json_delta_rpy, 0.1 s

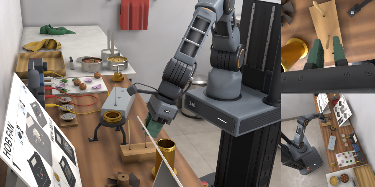R 565 191 89, 36 -13 -92, -37 -93 -2, 22. Base. Camera 1089 912 576, -52 -77 -38, -84 55 3

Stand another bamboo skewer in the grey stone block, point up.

{"arm": {"grip": 0.00}}
